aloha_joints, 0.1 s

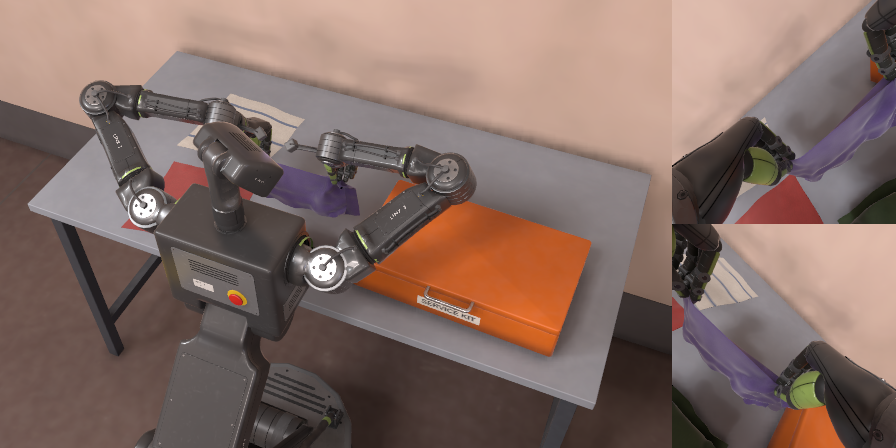R joints 125 39 -104 132 79 -71 85, 387 -73 197, 0 3 -100, 98 21 0, 0, tips 14 39 125, 17 52 126, 4 50 126, -13 47 122, -28 49 109. L joints 121 53 -100 135 77 -75 78, 392 136 198, 1 -5 -100, -99 15 -1, 0, tips 14 -42 124, 24 -52 126, 4 -45 123, -13 -47 122, -28 -49 109. Torso joints 334. Base. Camera -876 -674 1562, 61 29 -74, 41 -91 -2
[2.113, 0.926, -1.751, 2.356, 1.351, -1.301, 1.361, 0.00, 0.014, -0.042, 0.124, 0.024, -0.052, 0.126, 0.004, -0.045, 0.123, -0.013, -0.047, 0.122, -0.028, -0.049, 0.109, 2.189, 0.680, -1.817, 2.300, 1.376, -1.239, 1.491, 0.00, 0.014, 0.039, 0.125, 0.017, 0.052, 0.126, 0.004, 0.050, 0.126, -0.013, 0.047, 0.122, -0.028, 0.049, 0.109, 0.334, 0.000, 0.000, 0.000]

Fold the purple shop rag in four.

[2.100, 0.924, -1.758, 2.349, 1.334, -1.293, 1.358, 0.00, 0.018, -0.066, 0.113, 0.020, -0.034, 0.118, 0.004, -0.043, 0.121, -0.013, -0.047, 0.122, -0.028, -0.049, 0.109, 2.175, 0.681, -1.826, 2.297, 1.356, -1.233, 1.491, 0.00, 0.018, 0.068, 0.112, 0.019, 0.037, 0.119, 0.005, 0.043, 0.122, -0.013, 0.048, 0.122, -0.028, 0.049, 0.109, 0.334, 0.000, 0.000, 0.000]
